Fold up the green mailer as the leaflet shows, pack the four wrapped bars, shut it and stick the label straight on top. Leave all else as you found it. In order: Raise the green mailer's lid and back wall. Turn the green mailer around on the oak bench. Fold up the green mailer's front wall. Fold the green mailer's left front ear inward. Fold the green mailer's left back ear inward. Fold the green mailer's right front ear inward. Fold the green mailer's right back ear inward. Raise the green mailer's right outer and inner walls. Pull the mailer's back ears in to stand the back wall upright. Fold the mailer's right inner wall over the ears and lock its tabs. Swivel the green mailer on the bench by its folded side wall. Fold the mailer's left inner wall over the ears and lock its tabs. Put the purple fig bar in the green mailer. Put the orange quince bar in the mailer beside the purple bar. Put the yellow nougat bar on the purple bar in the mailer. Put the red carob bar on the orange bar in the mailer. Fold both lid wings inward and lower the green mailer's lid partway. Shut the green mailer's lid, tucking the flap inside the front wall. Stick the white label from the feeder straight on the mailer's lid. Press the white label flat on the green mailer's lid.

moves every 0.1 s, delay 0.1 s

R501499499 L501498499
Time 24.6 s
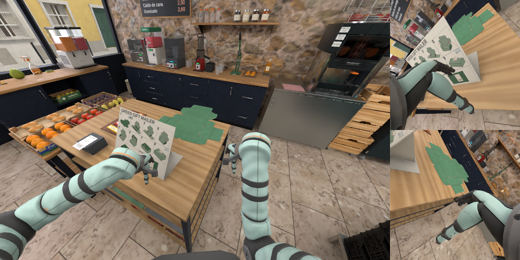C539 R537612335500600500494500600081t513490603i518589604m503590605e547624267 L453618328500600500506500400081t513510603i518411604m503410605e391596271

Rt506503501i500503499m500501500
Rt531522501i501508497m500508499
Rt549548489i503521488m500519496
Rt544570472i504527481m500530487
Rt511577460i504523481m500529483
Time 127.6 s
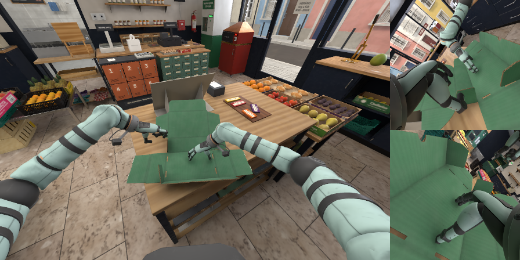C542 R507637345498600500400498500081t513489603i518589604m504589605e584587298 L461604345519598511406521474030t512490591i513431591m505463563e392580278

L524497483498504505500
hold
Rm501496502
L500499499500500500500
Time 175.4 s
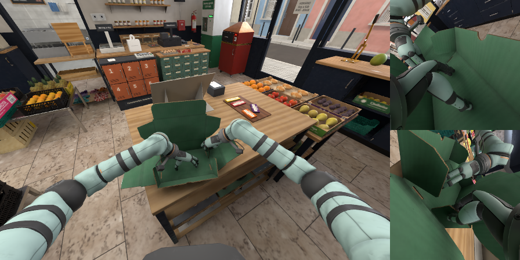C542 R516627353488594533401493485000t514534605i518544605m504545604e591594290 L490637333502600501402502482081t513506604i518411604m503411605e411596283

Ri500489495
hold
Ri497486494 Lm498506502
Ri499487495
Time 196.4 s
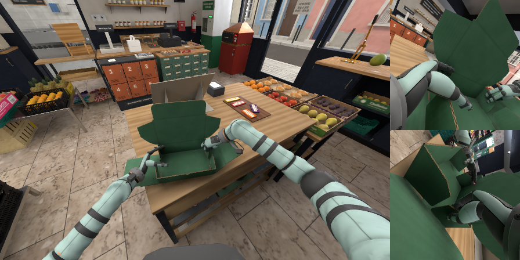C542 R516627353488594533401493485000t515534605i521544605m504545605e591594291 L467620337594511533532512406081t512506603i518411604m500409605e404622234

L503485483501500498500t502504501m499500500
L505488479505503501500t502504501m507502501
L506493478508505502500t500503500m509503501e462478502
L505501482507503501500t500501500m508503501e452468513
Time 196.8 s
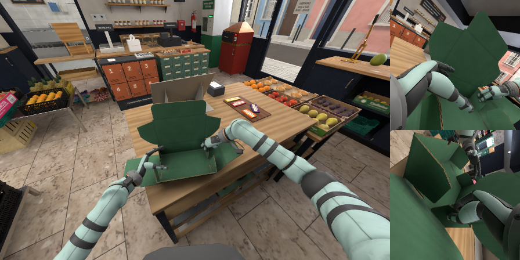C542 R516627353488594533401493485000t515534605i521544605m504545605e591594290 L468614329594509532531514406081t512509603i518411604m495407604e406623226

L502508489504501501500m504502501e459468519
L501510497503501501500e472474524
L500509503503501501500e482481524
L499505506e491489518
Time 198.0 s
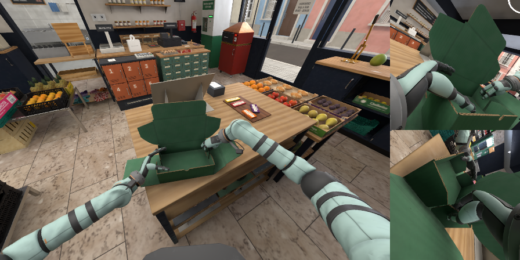C542 R516628353488594533401493485000t515534605i521544605m504545605e591594290 L468621334595509530528521406081t517511603i518411604m503410605e388606245

L500508507499500499500t492500500
L500507504t492500500
Lt491500500
Lt489501499
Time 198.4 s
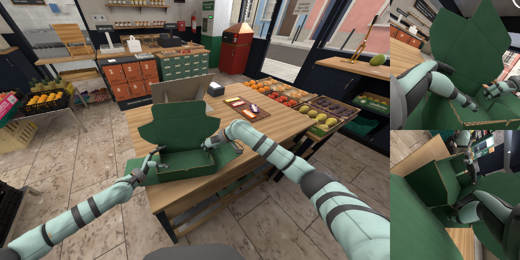C542 R516628353488594533401493485000t515534605i521544605m504545605e591594291 L468622337595510530528518406081t520510603i518411604m504411605e389606248

L500506500t487501499
Rt504514494i496490495m500497498 Lt486502498
R500500500t501503499i499498499m500499500 Lt486502498
R500499499t500499500i501500500m500501500 Lt485502498m498500500
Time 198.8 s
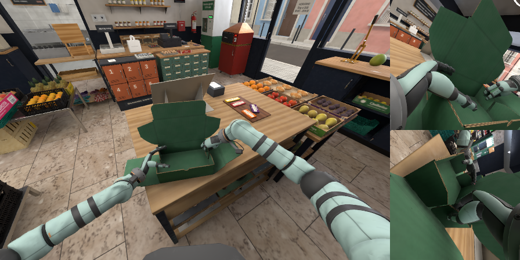C542 R516628353488594533401493485000t515534605i521544605m504545605e591594291 L468622337595511530528518406081t520509604i518411604m505411605e389607247

Rt501498500i502501500m500501500 Lt485502498
Rt501498500i501502500m500502500
Rt501498500i500503500m500503500 Lt487502498m498499499
Rt500493500i500507500m500507500
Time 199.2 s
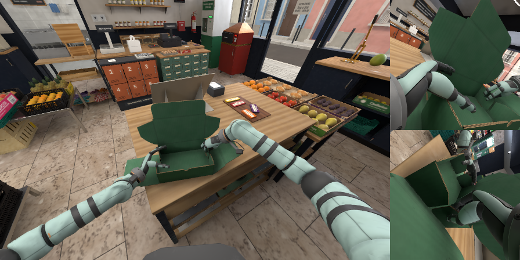C542 R516627353488594533401493485002t514532605i521546606m504547605e591594291 L468621337595511530528518406081t516511603i518411604m504411605e388607247

Rt499489500i499512500m500512500 Lm498500500
Rt499485500i499515500m500514500
Rt499483499i499518500m499515500
R499495500t499483499i498516500m499516500
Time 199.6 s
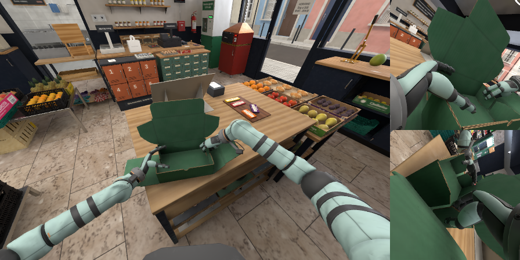C542 R516628353488594532401493485023t514522605i520557605m504558605e591594291 L468621337595512530527518405081t516511603i518411604m503409605e388607247

R500485496m499510500 Lt488501498
R502475492m500506500 Lm499502500
R504470492498500502500i499502500 Lt490501498
R508468494493500505500 Lt493501498
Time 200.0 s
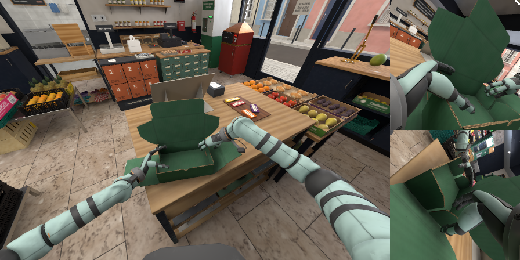C542 R517623351488594533401493485052t513507604i519572606m503572605e594591291 L468621337595512530527518406081t514511603i518411604m503409605e388607247

R516465498485501510500 Lt496501499m498501501
R524462501479502516500 Lt499501499m497501501
R530465503478503519500 Lt497501499m496501501
R536473504482505520500 Lt495501499
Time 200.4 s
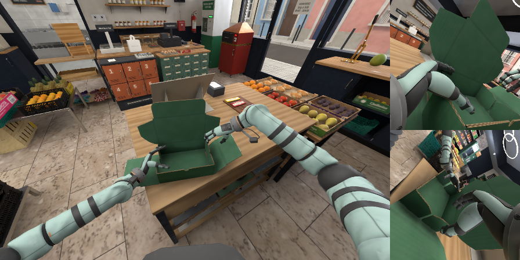C542 R524606348474596514404476490055t513505604i518573606m504573605e600584291 L468622337595511530527519406081t515511602i518411604m505410605e389606248

R545485505491509521500 L501504498501500498500t499501499m495501500
R553497506498513521500 Lt495501499
R554507505501514521500 Lt496501500m494501500
R548516504502512522500e501535469 Lt495501500
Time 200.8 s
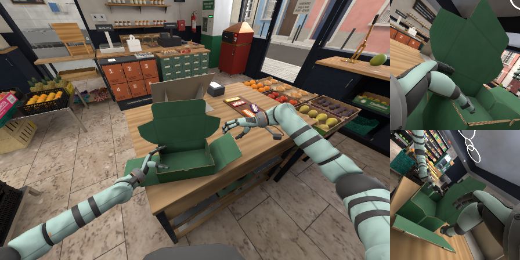C542 R539599349450587504413450504055t513505604i518573606m504573605e609587282 L468622337595511530527521406081t515511602i518411604m505410605e388606248

R536532503504509525500e478549477
R522546501505506525500e461550487 L500505499
R506550498504503519500e456539496 Lt494501499
R495543497503501512500e462525501
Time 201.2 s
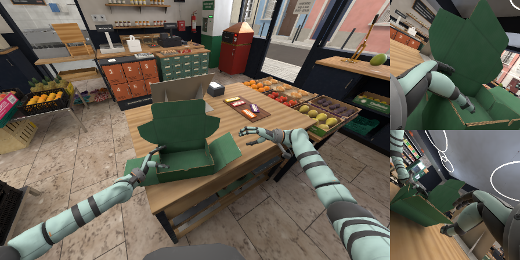C542 R558611352422560518442420513055t513505604i518573606m504573605e601605272 L468622337595511530527521406081t515511603i518411604m503410605e388606248

R493524498501500506500e479512502 Lt498501499
R496508499 Lt496501499
Lt495501499
hold
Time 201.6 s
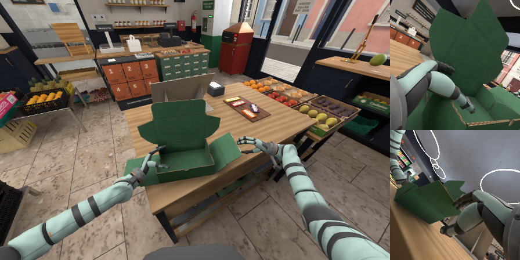C542 R556622351415549520452413511055t513505604i518573606m504573605e591612273 L468622337595511530527521406081t515511602i518411604m504411605e388606248

R496501499
R486505497e487509496
R476507495e480514493 Lt497501500
R471502494 Lt496501499
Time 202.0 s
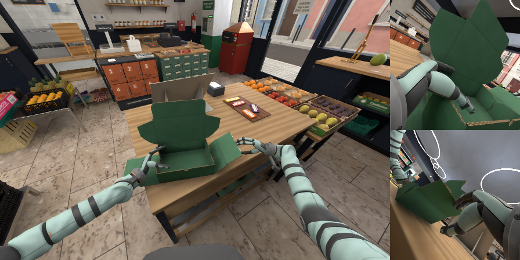C542 R554623350416550520452413512055t513505604i518573606m504573605e589613272 L468622337595511530527521406081t514511602i518411604m504411605e388606248

R469497494 Lt499501499m495500500
R469495494 Lt494501499
R471493495 Lt499502499
R474492495
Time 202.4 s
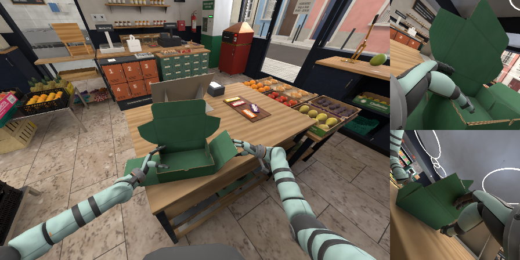C542 R541623348416550520451413512055t513505604i518573606m504573605e582619268 L468622337595510530527521406081t514510602i518411604m504410605e388606248

R475491495
R476491495 Lt494501499
R477491496500500499500
R480490497499500497500
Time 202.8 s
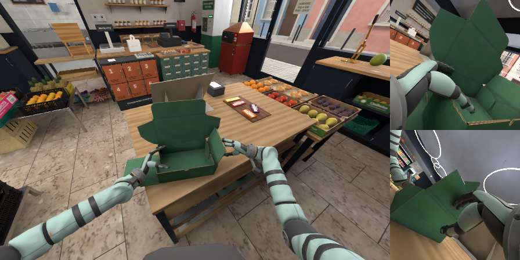C542 R530620346416550520451413512055t513505604i518572606m504573605e577621265 L468622337595510530527522406081t515511602i518411604m504410605e388606248

R482490497499500494500 Lt496501499m494501499
R482491498498500492500i500502499e504498501 Lt500501500
R482493498498500491500e505497503 Lt497501500
R483496498498500489500i500504499e505496505 Lt498501500
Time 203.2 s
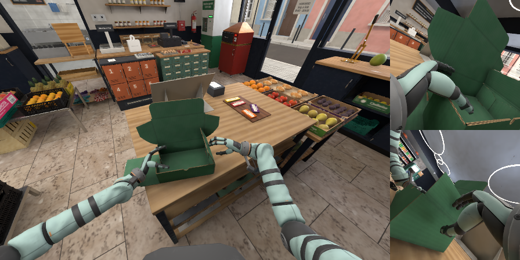C542 R522616345420557519444418514054t513505604i517570605m504573605e577622265 L468622337595510530527521406081t513510602i518411604m503410605e388605248

R486498499497500489500i500504500 Lt495501499
R492499500 Lm495500500
R497499501500500498500 Lt496501499m495500501
Ri501502501 Lt496501500
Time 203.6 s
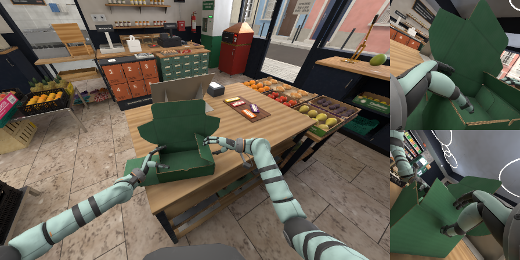C542 R517616344429568517434427516056t513505604i517574605m504573605e578620267 L468622337595510530527521406081t513510602i518411604m503411605e388606248

Ri501501501 Lt497501499
Lt500501499m496501500
R498500500i501499500 Lt495501499
R494501501498496493500 Lt497502499
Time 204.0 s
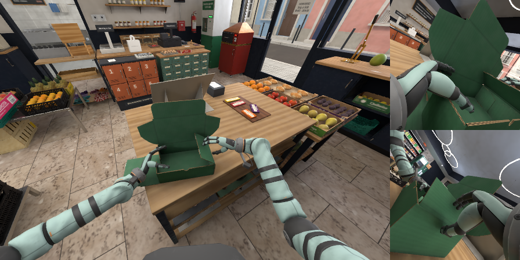C542 R517616344429568517434427516057t513505604i518575606m504573605e578620267 L468622337595511530527521406081t514509602i518411604m503410605e388606248

R491503502497492485500 L500504497t496501500m495501500
R492504503497489482500i500499500
R493506503498488482500
R495507502499490484500 Lt495501499
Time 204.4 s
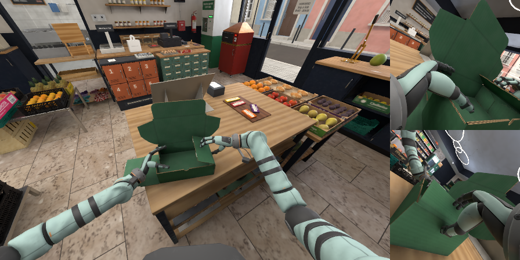C542 R515617345438578510423437512056t513505604i518574605m504573605e581614276 L468622337595510530527521406081t514510602i518411604m503410605e388606248

R496506501500492486500i500499500 L501504498t495501499m496502500
R496507500501492487500
R497507500500492488500m500499500 Lt498501499
R497507500500492488500 Lt500502499
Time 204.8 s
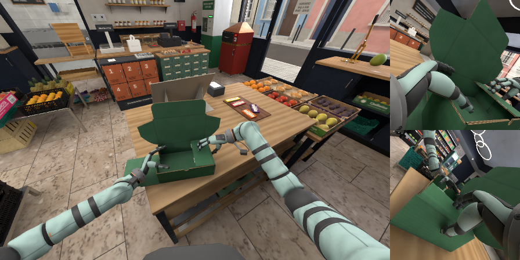C542 R513621345459591500409459498056t513505604i518573605m503574605e581607284 L468622337595511530527521406081t513510602i518411604m503410605e388606248

R497508500501492487500 Lt496501499
R497509500501492487500
R496508500501492488500 Lt496501500
R497508500501495489500 Lt497501500
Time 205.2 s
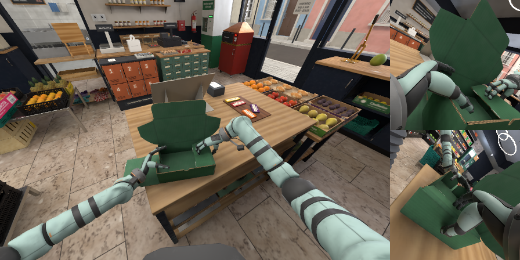C542 R513625345476597497404476486056t513505604i518573605m503574605e579602290 L468622336595510530527521406081t513510602i518411604m503411605e388606248

R498509499501498491500
R499509499501500492500i499499500m500499501 L501504499
R499508500501500492500 Lt497501499m496500500
R499505500501500495500m500499501
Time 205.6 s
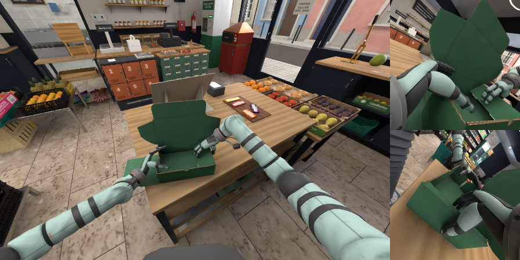C542 R512629345491600498402490482056t513505604i518573605m503573605e577599293 L468622337595510530527521406081t515510603i518411604m503411605e389606248

Lt495501499
Rm500499500 Lt497501500
Lt495501500
Rt500504500i501500500 Lt496501499
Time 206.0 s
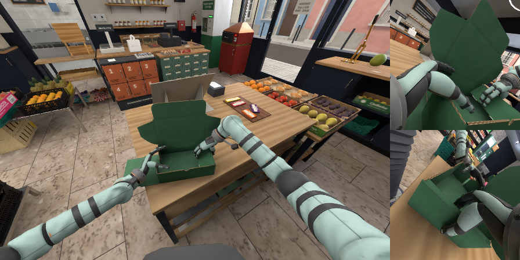C542 R512631345495600499402495481055t513505604i517573605m503573606e577599293 L468622337595510530527521406081t515510602i518411604m503410605e389606248

R502500500t500507500 Lt494501499
R503501501
R503501501t500504500i500497500m500498499 Lt496501499
R503500500500500501500t500505500i500494500m500496499 Lt498501500m497501501
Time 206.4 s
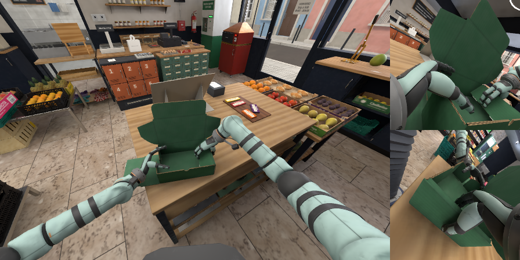C542 R513631345495600499402495482051t513510604i518574605m503574606e577599293 L468622337595511530527521406081t514511602i518411604m503410605e389606248

R504500500t500505500i500493500m500495499 Lt496500500
R504500500t500506500 Lt500501500
R504500501t500506500i500495500m500496500 Lt495500500m497501500
R504500501i500495500
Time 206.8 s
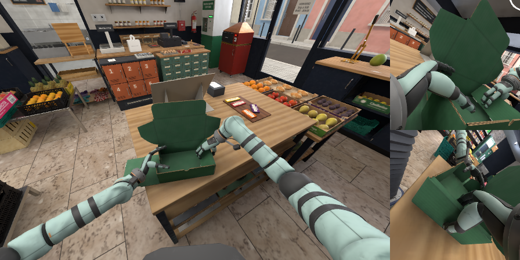C542 R514631345494600499402494481043t513515604i518570605m503570605e578599293 L468622337595511530528521406081t516510603i518411604m503410606e389606248

R504500500500500501500t500504500i500495500m500496500
R504500500t500504500i500494500m500496500
R504500501m500496500
R503500501t500503499i500494499m500496499
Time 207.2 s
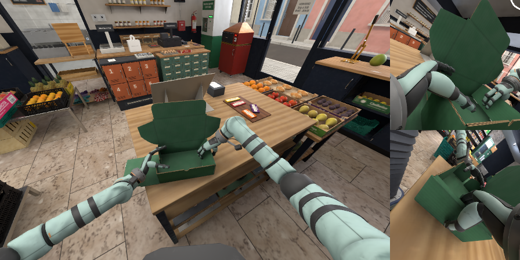C542 R516632345493600499402493482035t513519604i518567606m503567605e579600292 L468622337595511530528520406081t517510603i518411604m503410606e389606248

R503499500499500501500t500504499i500494499m500496499
R502499500t500504499i499493499m500495499
R501499500500500500500t500504499m500496500
Rt500505499i500493499m500496500 Lm497501499
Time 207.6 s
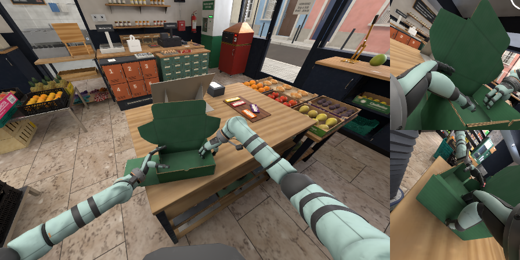C542 R517632345492600498402492482027t513523603i518563605m503564604e579600292 L468622337595511530528520406081t517510603i518411604m503410606e389606247

R500499500t500506499i500493499m500496500 L500499500500500500500
Rt500507499i500492499m500495500
Rt501508498i500493499m500496499 Lt495500499m498500500
Rt501510497i500492498m500496499
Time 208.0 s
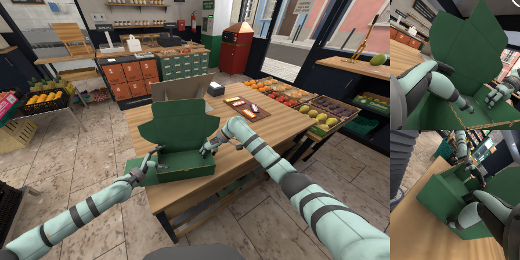C542 R517632345492600498402492482021t513526603i518559605m503560605e579600292 L468621337595512530527520406081t513511603i518411604m502411605e388606246

Rt501512497i500492499m500495499 Lt496499500m499499500
Ri499493498 Lt498499500
Rt501513496i499493498m500496499 L501501498t498499500
R500499500t501514495i500492498m500496499 L502505498501500497500m499500501
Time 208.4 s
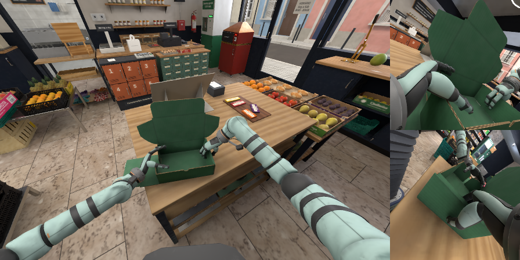C542 R517632345492600498402492482012t514529603i517553604m503555604e579599291 L467621336595512530527520406081t512510603i518411604m503410605e388606246

R501499501500500501500t501515494i500493498m500496499 L502507497501500496500m499501501
R501500501i500493498 L502507497500500497500t499500500
R500500500t501514495i500493498m500497500 Lt496501500m498502501
R500499500t501514494i500492497m500496499 Lt496502499
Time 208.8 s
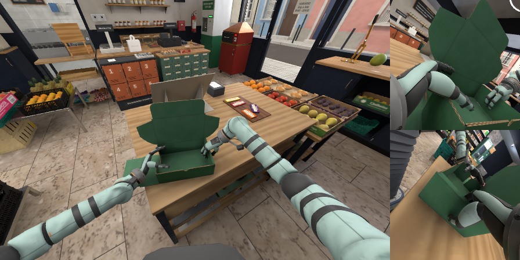C542 R518632346491600498402491482005t514533602i518551604m503552603e579600292 L468622337595509530528520406081t515507603i518411604m505409605e388605248

Rt501516494i499490497m500495499 Lt494503499m497502501
Rt501517493i499489496m500494498
Rt502518492i499488496 Lt494504498m496502500
Rt502519491i500487495m501493497
R499504500t501517493i500488496 Lt493503498
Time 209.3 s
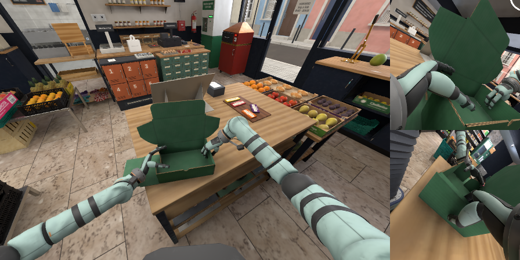C542 R518632346491600498402491482004t514534602i517551604m503551604e579600292 L468622337595510530527520406081t516508603i518411604m505410606e388605248

R499510500t501515494i499490497m501494498
R500514499t501513494i499491497m500495498 Lt496503499m495501500
R500519499t501513495m500496499 Lt496503499
R499517500t502512496 Lt497504499
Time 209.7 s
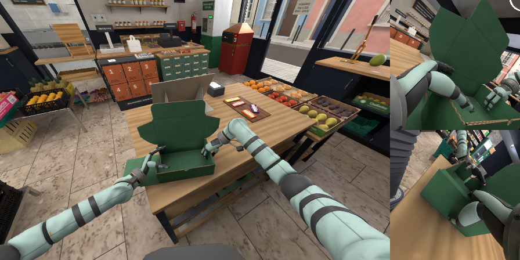C542 R518634346491600498402491482004t513534602i518550604m504551604e579600292 L468622337595510530527520406081t514509603i518411604m504411605e388605249

R500515500t501512496i499492497m500497499 Lt494503498
R500517500t501512496
R501517500m500498500 Lm496501500
R502517500
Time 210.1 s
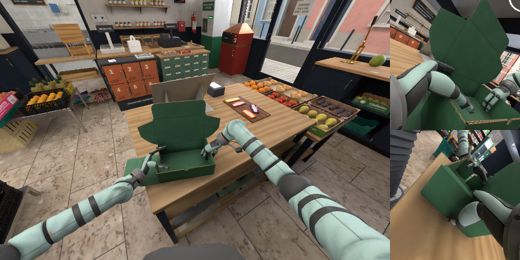C542 R518637347492600499402492482005t513531604i517548603m504549603e578601292 L468622337595510530527521406081t514510602i518411604m503410605e388605250

R503518501499500501500t502514495i500495499 Lt498503499
Lt496503499
R503518500 Lt497503499
Lt499503499
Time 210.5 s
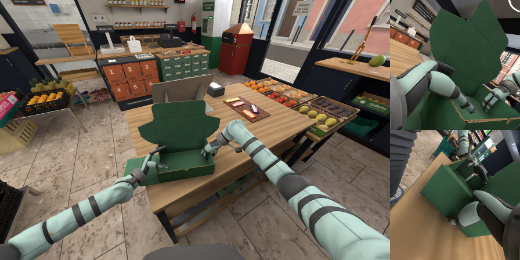C542 R518637347492600499402492482005t513531604i517548604m504549604e578601293 L468622337595509529527521406081t515511602i518411604m503410605e389605250

Lm497502500
Lt495502499
R503513500t501513495
R503507500
R502501501 Lt494502499m497502501
R502495501
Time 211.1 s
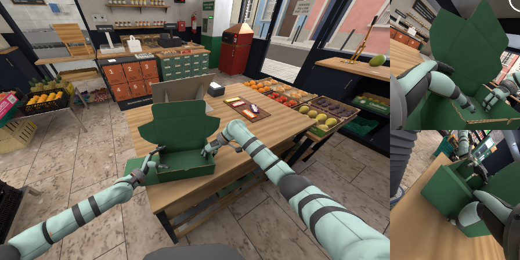C542 R518636346493600499402492482005t513531604i517548604m504549604e579601292 L468622337595509530527521406081t516511602i518411604m504410605e389605249

R502493500 Lm496502501
Rt501514495i500492497m500496499
Lt493500500
Lt494499500
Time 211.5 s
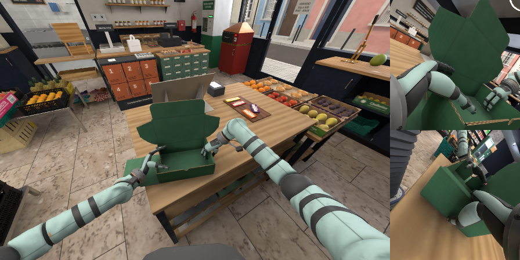C542 R518635346493600498402492482005t513531603i517549605m504550604e579600292 L468622337595510530528520406081t516512602i518411604m504411605e389606248

Rt501512496i500493497
Rt501505498i500497499m500499499 Lt493499500m496501500
Rt500499500i500501500m500501500
Rt500499500
Rt500498500i500502500m500502500
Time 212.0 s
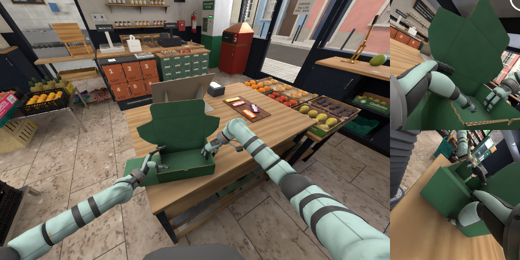C542 R518635346492600498402492482006t513531604i518549605m504550605e579600292 L468622337595510530528520406081t517511603i518411604m504411605e389606248

Rt500498500i500502500m500502500 Lt493500499m496501500
Rt500495500i500504500m500504500
Rt500490501i500510500m500510500
Rt500490501i499511500m500511500 Lm496500500
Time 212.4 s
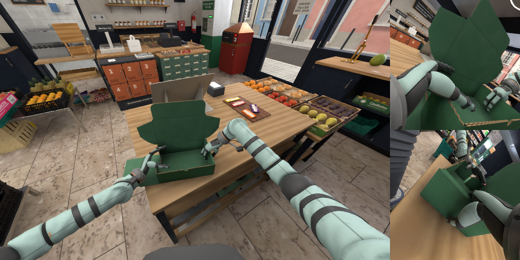C542 R518635346491600498402491482013t513528604i518553605m504554605e579600291 L468622337595510530527520406081t516509603i518411604m503411605e388606248

Ri499510499m500509499 Lt494501499
Rt500496500i499506500m500505499
Ri500503500 Lt496501500
Ri501498501
